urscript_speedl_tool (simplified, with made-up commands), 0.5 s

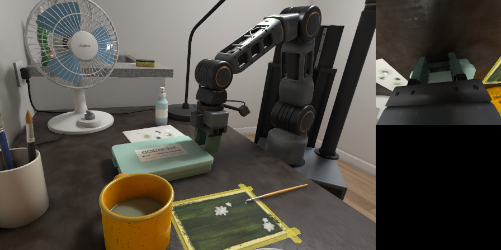R 67 260 557, 0 100 -1, 46 -1 -89, 44. Camera 298, 2 35 94, 100 -7 0

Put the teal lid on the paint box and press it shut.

speedl(in_tool([0.001, 0.001, -0.008, 0.00, 0.00, 0.00]), a=5)
rq_move(94)
